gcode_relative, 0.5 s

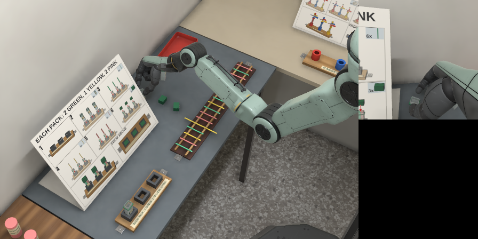R 771 -140 84, 26 42 -87, 84 -54 0, 16, tips 19 32 148, 20 80 150, 8 52 90, -13 48 80. Base. Camera 132 928 1449, 26 -57 -78, -90 -43 1

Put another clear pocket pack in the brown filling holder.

G91 G1 X0.6 Y0.0 Z-31.4 A0.0 B0.0 C0.0 S15.7
